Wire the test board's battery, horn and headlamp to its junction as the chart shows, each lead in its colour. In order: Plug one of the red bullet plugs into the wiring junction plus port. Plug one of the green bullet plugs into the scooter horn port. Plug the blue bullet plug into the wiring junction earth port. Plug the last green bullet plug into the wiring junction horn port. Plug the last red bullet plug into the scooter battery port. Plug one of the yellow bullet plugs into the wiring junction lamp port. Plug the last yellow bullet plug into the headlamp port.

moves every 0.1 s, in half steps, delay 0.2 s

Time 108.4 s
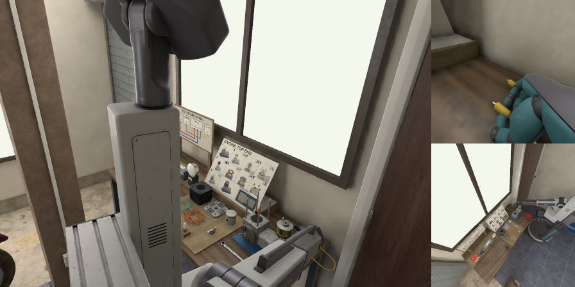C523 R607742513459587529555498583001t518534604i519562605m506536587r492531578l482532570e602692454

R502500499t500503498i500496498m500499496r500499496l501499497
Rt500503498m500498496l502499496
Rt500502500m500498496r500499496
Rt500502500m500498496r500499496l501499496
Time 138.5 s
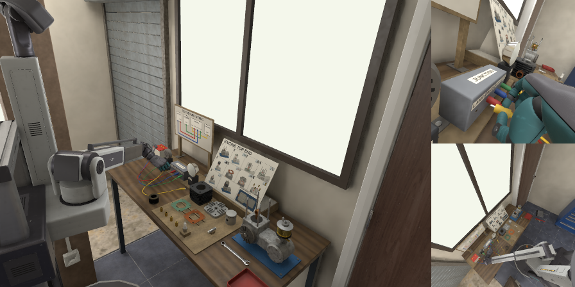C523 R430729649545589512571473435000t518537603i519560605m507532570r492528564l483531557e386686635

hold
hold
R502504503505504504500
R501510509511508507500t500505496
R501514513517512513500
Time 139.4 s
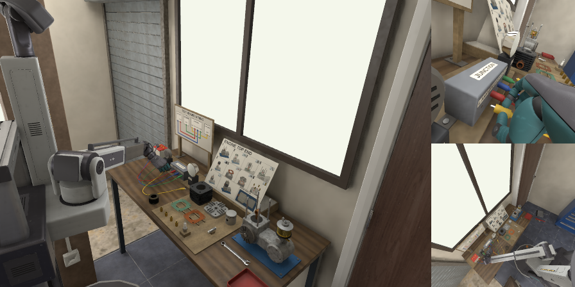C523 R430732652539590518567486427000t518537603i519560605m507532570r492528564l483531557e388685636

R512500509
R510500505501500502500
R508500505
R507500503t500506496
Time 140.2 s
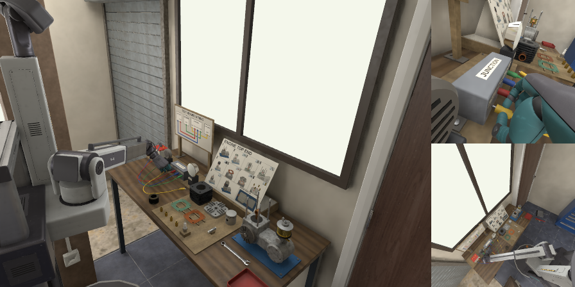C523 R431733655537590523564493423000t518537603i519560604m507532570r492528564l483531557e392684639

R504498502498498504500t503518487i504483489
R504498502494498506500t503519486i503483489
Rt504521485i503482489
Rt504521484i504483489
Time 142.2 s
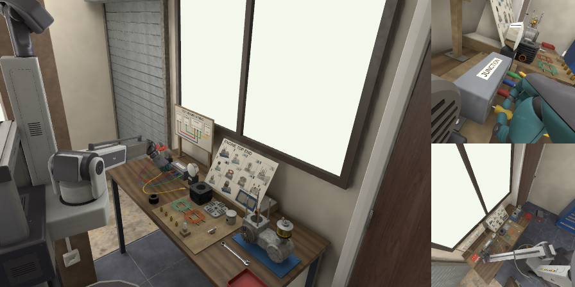C523 R431733655535591521565493424000t518537605i519557604m507532570r492528563l483531556e392683639

R486492485502496499500t501508493i500495498
R486484485503492498500
R488482488504490495500t500507494
R493486493502492496500
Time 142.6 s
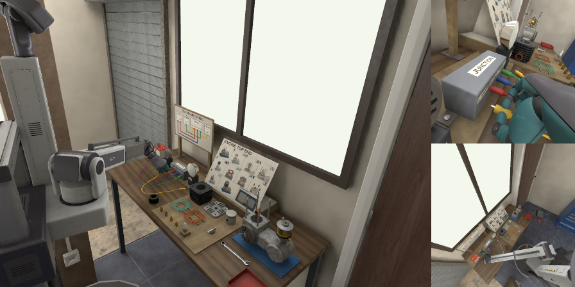C523 R428733652535591522566493425000t519537604i519559605m507532569r492528563l483531556e389683636

R498492497502496499500
hold
hold
hold
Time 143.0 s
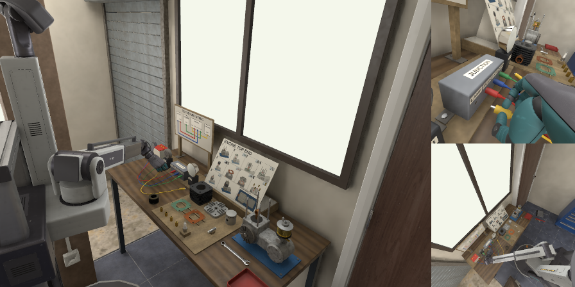C523 R426730650535590525569493428000t518537604i519559605m507532569r492528563l483531556e386681631

R507504503
R511508507500502500500
R515514509500506500500
R519516512498506501500
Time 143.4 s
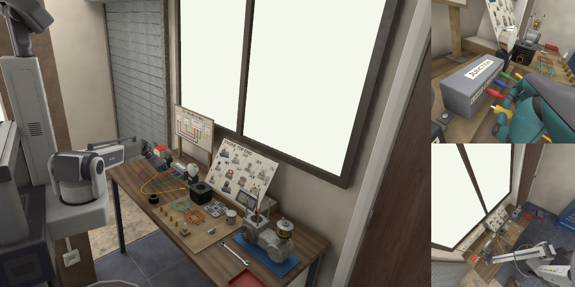C523 R426730651535590525569493428000t518537604i519559605m507532569r492528563l483531556e386681631

R519512512498504501500
R519508512
R518504510501502502500
R515502509
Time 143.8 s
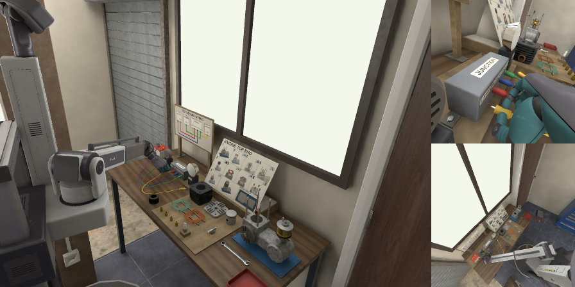C523 R429733653536590523567493426000t518537604i519559605m507532569r492528563l483531556e389683636

R509500506
R508498505
Rt502509494i501493497m500500501
Rt502510493i501492496
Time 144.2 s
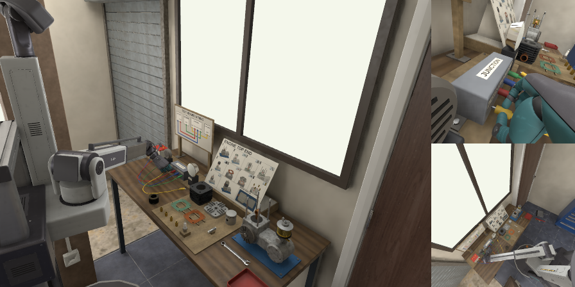C523 R431734655536590523566493425000t518537604i519559605m507532569r492528563l483531556e392684638

R504502502t502511492i501490495
Rt502513491i502489494
Rt503514490i503488493
Rt503515490
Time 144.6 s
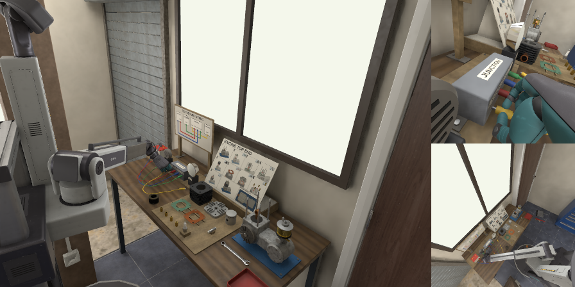C523 R432733655536590523566493425000t517537604i519559604m507532570r492528563l483531556e392684638

R502500499
R498500497
R493500493
R488500488t502511492i502492496
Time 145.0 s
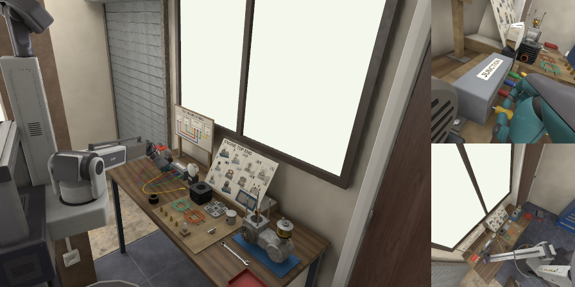C523 R432733655536590523566493425000t518537604i519559604m507532570r492528563l483531556e392684638

R486498485t501508494i501495498
R487498487500502500500
R487490487500506500500
R487484489500512500500
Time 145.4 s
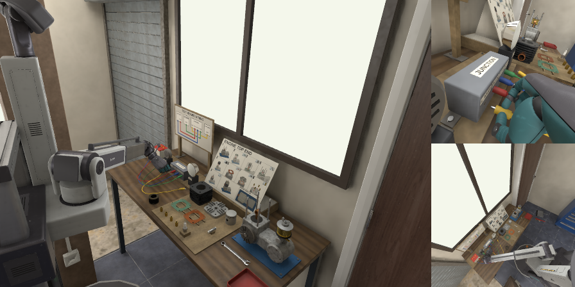C523 R429733653536590523566493425000t519537604i519558604m507532570r492528563l483531556e390684636

R489484493500512500500
R492488495500510500500
hold
hold
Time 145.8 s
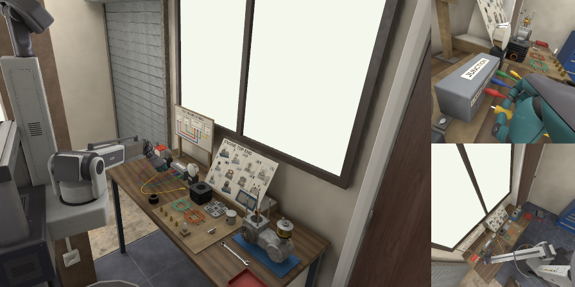C523 R426731651537590521561493421000t519537604i519558605m507532570r492528563l483531556e387682636

hold
R507502503500496500500
R511504507500494500500
R516508511500490500500
R518508515500488500500
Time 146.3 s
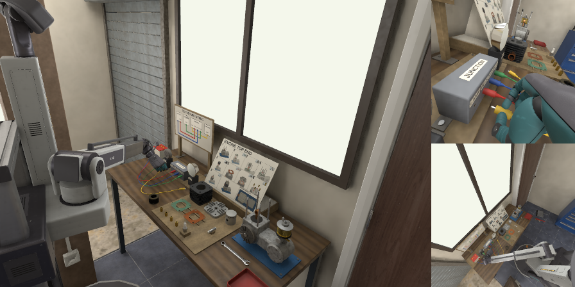C523 R426730651538590521560493420000t519537604i519558605m507532570r492528563l483531556e387681636

R518506515500490500500
R516504511500494500500
R515502509
R514500508
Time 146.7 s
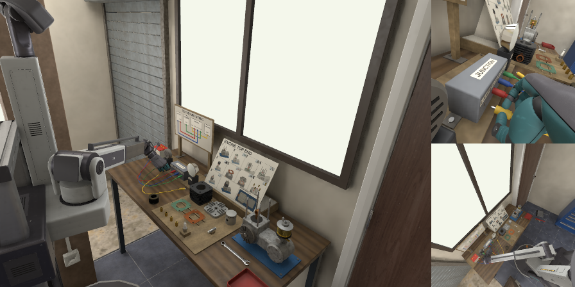C523 R429732654536590523566493425000t519537604i519558605m507532570r492528563l483531556e389683637

R510498505
R507498503
hold
R504500502t501510493i501493497
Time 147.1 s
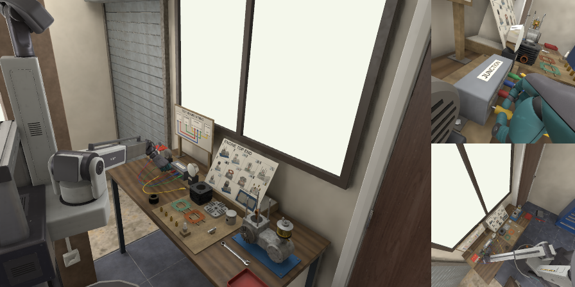C523 R431732656536590523566493426000t518537604i519559605m507532570r492528563l483531556e391683638

Rt501511492i501491496
Rt502512491i502490495
R503502501502498499500t503516488i503487492l501500501
R504502500506496494500t503520484i504482488
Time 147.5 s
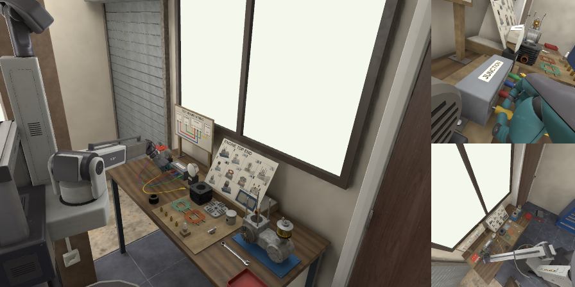C523 R431732656536590524566493426000t518537604i519559605m507532570r492528563l483531556e391683638

R503504498510492489500t503521484
R503502498509494492500t503521483i504482487
Rt503520485i504483489
R503500501t502517487i503486492l501500500
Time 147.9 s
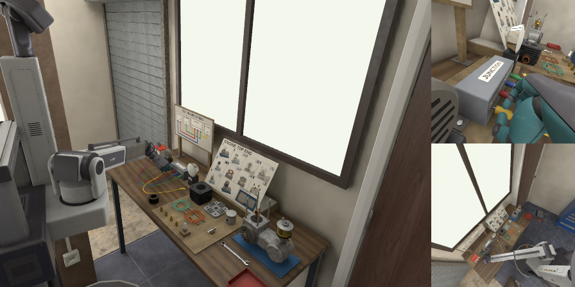C523 R432732656539588528568493427000t518537604i519558604m507532570r492528563l483531556e390684636

Rt502519485i503484490
R505500501t503521483i504482488
R507500503t503521482i504482487
R509500506
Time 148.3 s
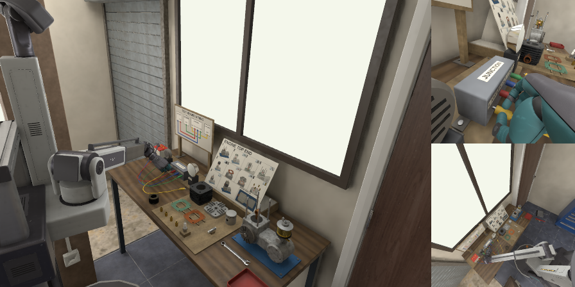C523 R432732656540586530569493428000t518537604i519558605m507532570r492528563l483531556e389685634

R511500507
R511500507
R512500509
R513500511
